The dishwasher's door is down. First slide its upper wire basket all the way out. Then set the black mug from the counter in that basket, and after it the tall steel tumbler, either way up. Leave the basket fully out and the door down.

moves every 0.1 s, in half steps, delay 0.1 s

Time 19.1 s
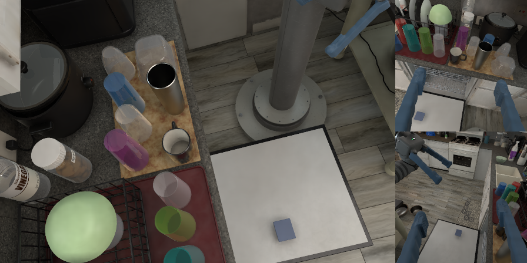C567 R499623405539538416417476450124e432621529 L538635358421556475470501596124e627658330

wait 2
L496504501496504498500
L487508502492510496500e501500502
L478516504486520491500e503500500
L468524507480528487500e506498501
L460532510476538485500e507500502
L451542514471548484500e508500501
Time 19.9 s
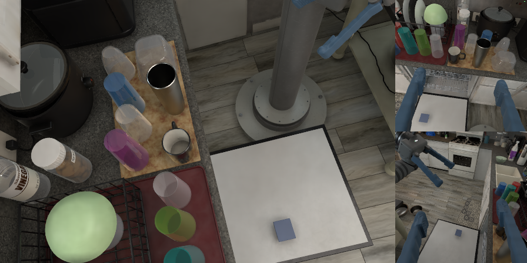C567 R499623405539538416417476450124e432621529 L535637359421558478479508597124e627658330

L443552518468556484500e510502503
L437562522466564485500e512502503
L433572528466572488500e514504505
L431580532468576494500e516504505
L431588532470578500500e519506506
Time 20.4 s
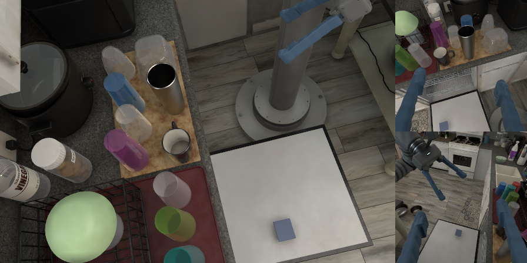C567 R499623405539538416417476450124e432621529 L524648362423564495519529594124e629657330

L434594532473578508500e523508508
L436596528475576516500e524508509
L440600520479570526500e527510510
L443600510481560532500e530510510
L449604496482548539500e530510510
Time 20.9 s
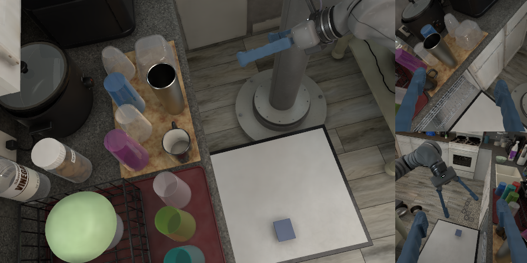C567 R499623405539538416417476450124e432621529 L509668369425561526562549561124e633659332

L457606480480536543500e531510512
L466610461478524544500e532510513
L475616444475512544500e532510513
L486624425470500540500e532510513
L503630410464488535500e532508513
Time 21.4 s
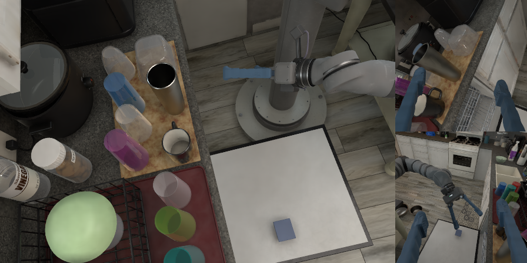C567 R499623405539538416417476450124e432621529 L502687365419546536558571540124e638660333

L520636400458480527500e531508514
L535638394454476519500e531506514
L551638394453474510500
L562634396452472503500
L572628403452474496500e524500512
